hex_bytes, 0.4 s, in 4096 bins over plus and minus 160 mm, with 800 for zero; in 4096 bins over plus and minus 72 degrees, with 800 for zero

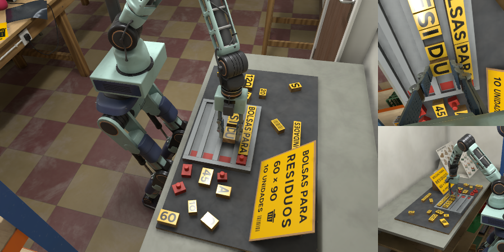R 77 797 655, -1 100 -7, 96 0 -27, 43. Base. Camera 869, -6 75 66, 100 8 0

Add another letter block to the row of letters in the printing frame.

8517F9873800800800C12800800800
